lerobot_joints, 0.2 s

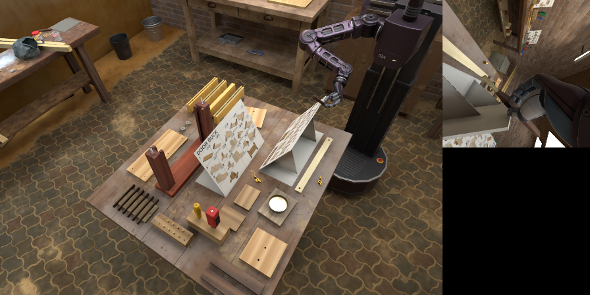R joints 79 48 -107 133 -8 -71 24, 505 -96 257, 83 -37 -42, 42 91 2, 9, tips 11 27 105, 20 48 105, 5 49 105, -9 35 47, -16 29 49. Torso joints 739. Base. Camera 1570 341 1232, -41 -50 -77, -71 70 -8
{"j1.pos": 78.8, "j2.pos": 47.5, "j3.pos": -107.0, "j4.pos": 132.8, "j5.pos": -7.7, "j6.pos": -70.8, "j7.pos": 24.0, "grip.pos": 11, "thumb_x.pos": 10.8, "thumb_y.pos": 27.1, "thumb_z.pos": 104.6, "index_x.pos": 19.8, "index_y.pos": 47.9, "index_z.pos": 105.1, "middle_x.pos": 5.3, "middle_y.pos": 49.3, "middle_z.pos": 104.8, "ring_x.pos": -8.7, "ring_y.pos": 35.4, "ring_z.pos": 47.4, "little_x.pos": -15.9, "little_y.pos": 29.5, "little_z.pos": 49.4, "t1.pos": 738.8, "forward.pos": 0.0, "left.pos": 0.0, "turn_left.pos": 0.0}

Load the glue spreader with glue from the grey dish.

{"j1.pos": 78.8, "j2.pos": 47.6, "j3.pos": -107.0, "j4.pos": 132.8, "j5.pos": -7.7, "j6.pos": -70.7, "j7.pos": 24.0, "grip.pos": 0, "thumb_x.pos": 13.6, "thumb_y.pos": 45.0, "thumb_z.pos": 98.2, "index_x.pos": 17.8, "index_y.pos": 39.8, "index_z.pos": 101.2, "middle_x.pos": 4.4, "middle_y.pos": 40.9, "middle_z.pos": 101.7, "ring_x.pos": -9.0, "ring_y.pos": 35.6, "ring_z.pos": 47.0, "little_x.pos": -14.9, "little_y.pos": 29.5, "little_z.pos": 49.6, "t1.pos": 738.8, "forward.pos": 0.0, "left.pos": -4.2, "turn_left.pos": 0.1}
